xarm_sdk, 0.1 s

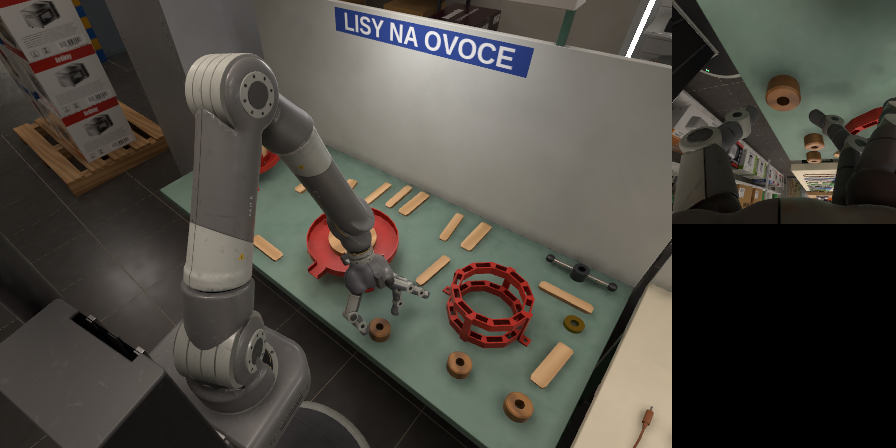R 381 -126 69, -17 -34 -93, 89 -46 0, 70, tips 0 -47 176, 30 125 157, 0 46 178, -30 125 157. Base. Camera -100 -361 926, 59 41 -70, 51 -86 -7
arm.set_servo_cartesian([381.5, -126.4, 69.4, 180.0, 22.1, 62.8])
arm.set_gripper_position(389)
arm.move_thumb(0.0, -47.4, 175.8)
arm.move_index(30.3, 124.6, 157.0)
arm.move_middle(0.0, 45.5, 178.2)
arm.move_ring(-30.3, 124.6, 156.9)
base.move(0.0, 0.0, 0.0)

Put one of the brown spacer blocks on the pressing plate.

arm.set_servo_cartesian([381.5, -126.3, 55.3, 180.0, 22.1, 62.3])
arm.set_gripper_position(390)
arm.move_index(30.3, 124.9, 156.7)
arm.move_middle(0.0, 45.9, 178.2)
arm.move_ring(-30.3, 125.1, 156.2)
